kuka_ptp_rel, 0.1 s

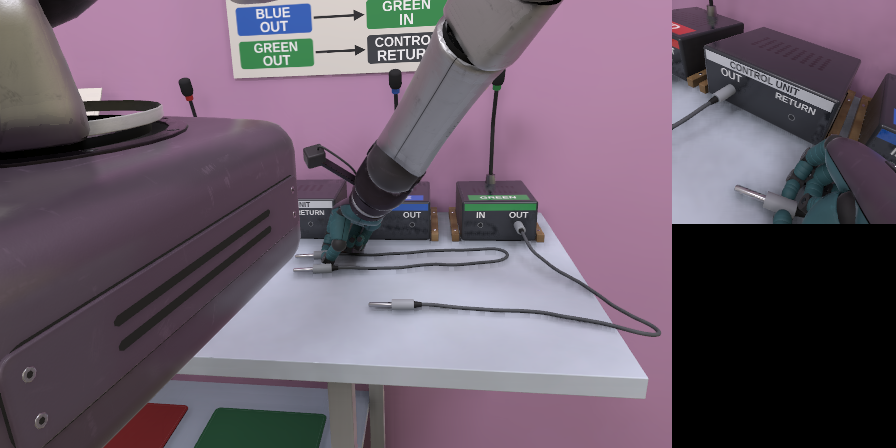R joints 41 89 49 80 -28 11 -23, 618 60 -5, -14 41 -90, 95 32 0, 1, tips 18 34 105, 19 57 106, 7 43 72, -10 40 64, -21 39 58. Torso joints 761. Base. Camera -139 -214 328, 90 30 -32, 30 -95 -5

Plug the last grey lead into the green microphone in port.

GRIP(0.0)
SET_thumb({thumb_x -1.0, thumb_y -3.1, thumb_z 2.4})
SET_index({index_x -1.2, index_y 2.7, index_z 2.9})
SET_middle({middle_x 0.0, middle_y 0.1, middle_z -1.8})
SET_ring({ring_x 0.0, ring_y 0.0, ring_z -1.7})
